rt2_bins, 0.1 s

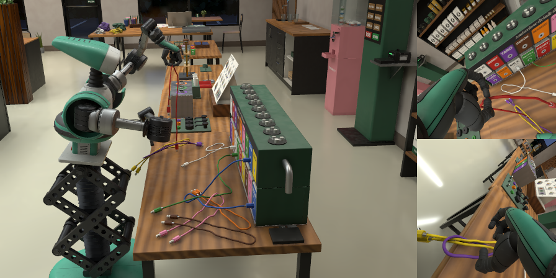R 268 182 65, 18 2 -98, -9 100 0, 26, tips 16 19 106, 16 75 108, 6 43 74, -10 40 66, -21 39 60. L 389 212 453, 0 0 -100, -100 -8 0, 0, tips 19 -38 107, 22 -53 108, 7 -45 63, -10 -43 56, -22 -42 51. Base. Camera 455 -1890 875, 5 93 -36, 100 -5 -2

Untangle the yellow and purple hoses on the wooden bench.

0 128 128 128 128 128 128 186 128 128 128 128 128 128 128 128 128 128 128 128 128 128 128 128 128 128 128 128 128 255 128 128 128 128 128 128 128 128 128 128 128 128 128 128 128 128 128 128
